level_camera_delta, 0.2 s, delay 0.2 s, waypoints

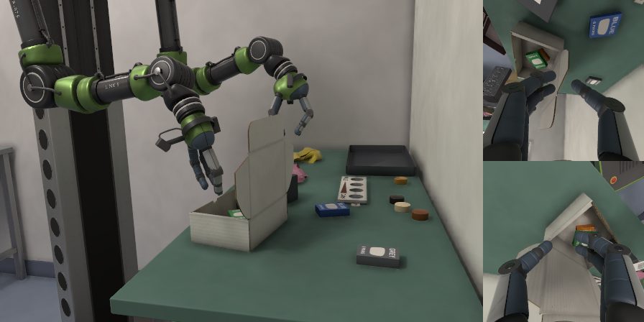R -68 228 871, 21 97 14, -41 -5 91, 35, tips 0 -26 146, 12 26 147, -12 26 147. L 116 151 1089, -9 89 -45, 98 1 -18, 23, tips 0 21 145, 12 -20 147, -12 -20 147. Base. Camera 374, -1 20 98, 100 4 0

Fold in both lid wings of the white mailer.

R506463449506475490490t500505500i500496500m500495500 L501500500500500500501t500500500i500500500m500500500 B500500500
